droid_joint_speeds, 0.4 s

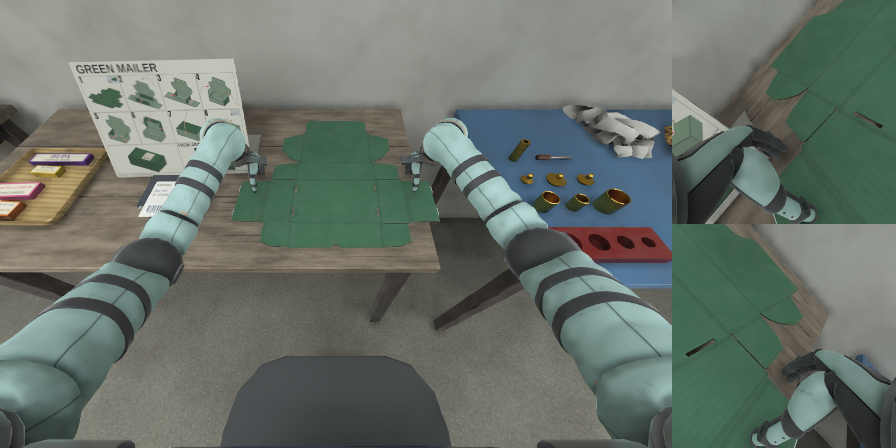R joints 57 28 -26 60 58 -85 47, 657 -224 808, -18 0 -98, 98 0 -18, 70, tips 13 -2 104, 18 80 105, 3 80 105. L joints 54 22 -13 60 50 -89 41, 656 230 808, -17 0 -98, -98 1 17, 70, tips 13 2 105, 18 -81 105, 4 -80 105. Torso joints 228. Base. Head 0 48. Camera 146 0 1339, 55 0 -83, 0 -100 0

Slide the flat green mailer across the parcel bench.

[-0.01, -0.02, -0.02, -0.07, -0.04, 0.12, -0.08, 0.12, 0.000, 0.000, 0.000, 0.000, 0.000, 0.000, 0.000, 0.000, 0.000, -0.01, -0.01, -0.02, -0.07, -0.04, 0.10, -0.04, 0.13, 0.000, 0.000, 0.000, 0.000, 0.000, 0.000, 0.000, 0.000, 0.000, 0.000, 0.000, 0.000, 0.000, 0.00, 0.00]
